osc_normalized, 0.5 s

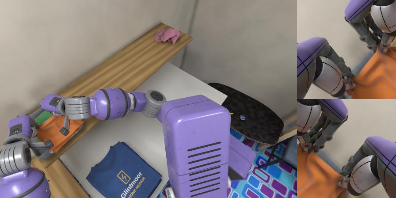R 650 121 1255, 41 7 -91, 85 33 40, 0, tips 17 37 123, 22 51 126, 4 48 126, -13 47 122. L 649 211 1254, 40 -6 -91, -86 32 -40, 0, tips 17 -35 124, 21 -50 125, 4 -43 124, -13 -47 122. Base. Camera 150 107 1826, 36 -42 -83, -75 -66 0

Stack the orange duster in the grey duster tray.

[0.255, 0.001, -0.179, -0.002, 0.076, 0.000, 1.00, 0.000, 0.000, 0.000, 0.000, 0.000, 0.000, 0.000, 0.000, 0.000, 0.000, 0.000, 0.000, 0.253, 0.001, -0.184, 0.000, 0.074, 0.008, 1.00, 0.000, 0.000, 0.000, 0.000, 0.000, 0.000, 0.000, 0.000, 0.000, 0.000, 0.000, 0.000, 0.000, 0.000, 0.000]
